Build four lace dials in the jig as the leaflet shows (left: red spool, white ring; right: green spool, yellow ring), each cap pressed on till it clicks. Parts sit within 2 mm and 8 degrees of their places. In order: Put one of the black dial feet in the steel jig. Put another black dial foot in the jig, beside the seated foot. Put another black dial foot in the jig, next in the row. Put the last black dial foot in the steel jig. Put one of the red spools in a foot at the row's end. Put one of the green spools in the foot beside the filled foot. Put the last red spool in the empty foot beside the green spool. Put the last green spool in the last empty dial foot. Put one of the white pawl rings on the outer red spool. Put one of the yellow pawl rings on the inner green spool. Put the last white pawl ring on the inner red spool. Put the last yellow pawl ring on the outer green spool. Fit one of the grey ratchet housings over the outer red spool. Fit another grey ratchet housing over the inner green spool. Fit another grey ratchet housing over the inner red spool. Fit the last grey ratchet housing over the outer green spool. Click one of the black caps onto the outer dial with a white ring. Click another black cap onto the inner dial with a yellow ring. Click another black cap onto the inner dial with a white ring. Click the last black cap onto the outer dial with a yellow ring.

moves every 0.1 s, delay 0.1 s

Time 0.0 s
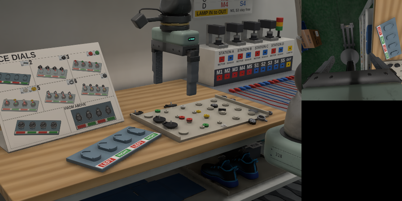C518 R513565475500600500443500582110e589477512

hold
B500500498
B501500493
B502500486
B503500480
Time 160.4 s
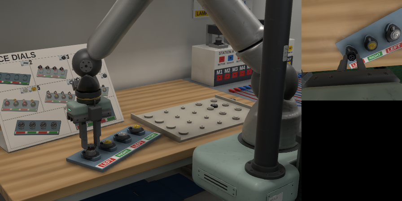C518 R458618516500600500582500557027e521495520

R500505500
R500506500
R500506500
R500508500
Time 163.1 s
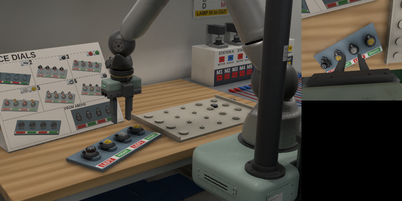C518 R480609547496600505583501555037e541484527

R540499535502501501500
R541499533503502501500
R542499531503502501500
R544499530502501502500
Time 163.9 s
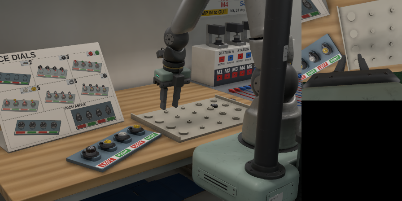C518 R517609575492599512585501552037e561479529

R549501520502502501500
R550502518502501501500
R551503516503501502500
R551503513
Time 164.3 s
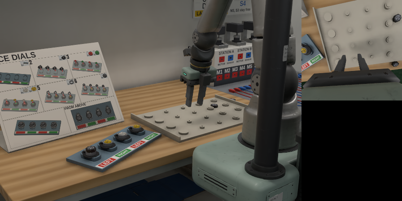C518 R539609583490598515586501550037e569477529

R551503511502501501500
R552504509503501501500
R552505507503501501500
R552507505502501501500
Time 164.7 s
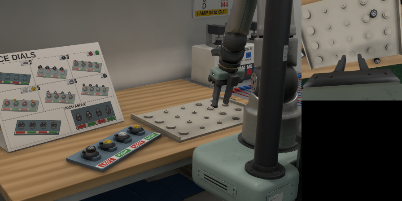C518 R565611589487597519587502549037e579477530

R551508503502500501500e527503510
R546510501502500501500e528504510
R538512499502501501500
R522514500
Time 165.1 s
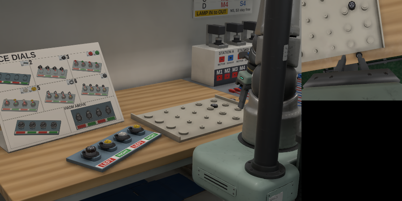C518 R584614589485596522588503548037e588478533

R509514501
R502511502
R500506501
R499502500
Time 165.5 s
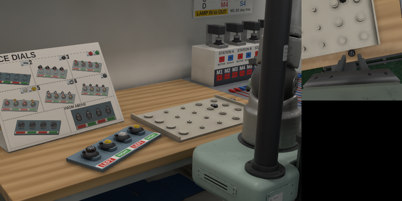C518 R589620590485596523588503547037e596481538

hold
hold
hold
R499508502501500502500
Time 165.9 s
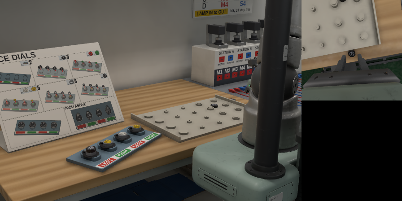C518 R589620590485596523588503547037e596481539

R499514504502499504500
R499515504
R497512503
R497508502
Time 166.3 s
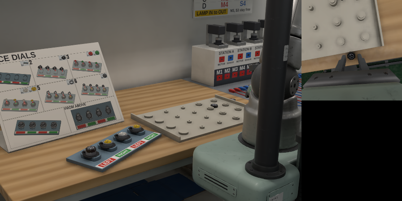C518 R589626591481595524587505548037e607486543

R500505501
hold
hold
hold
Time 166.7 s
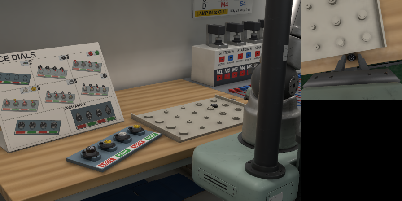C518 R588628592481595525587505548037e610488545

R500500500500500500481
hold
hold
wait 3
R500489499
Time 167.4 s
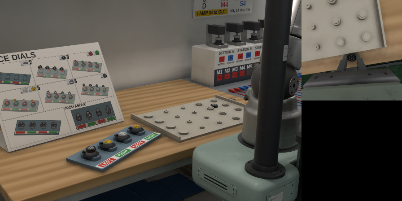C518 R588628592481595525587505548028e610488545

R497478499
R483477501
R469481504499500499500
R459485505498500499500
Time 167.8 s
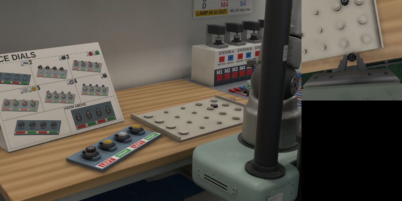C518 R584620592482595525588505548028e594481539

R453488504498499499500
R452491502498498499500
R451492500497499499500
R450492497497499499500
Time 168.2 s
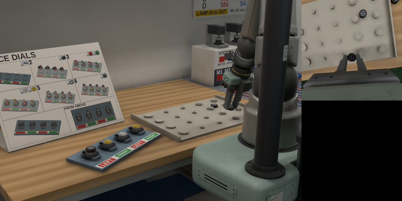C518 R566615593483596522587504549028e581479537

R448493494497499499500
R448494491497499499500
R448495488497499498500
R449495485497499498500
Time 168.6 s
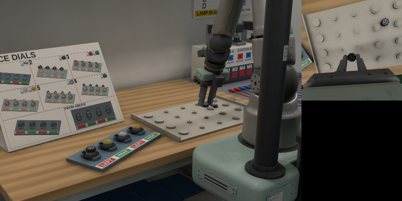C518 R544612591485597517586505550028e569479535

R450496483497499499500
R452497480497499499500
R453497478497498499500
R453498475497498499500
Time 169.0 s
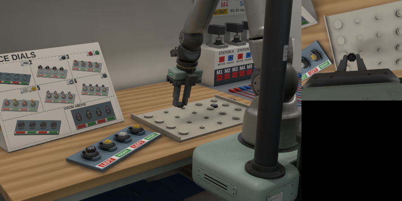C518 R522610584487598512586504551028e559480532

R455498473497499499500
R457499470497499499500
R458499468497499499500
R460500466497499499500
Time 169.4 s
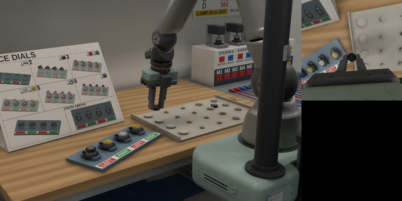C518 R500609571490599507585505553028e549482528

R462501464496499499500
R464502462496499499500
R465502460497498499500
R468504458497498499500
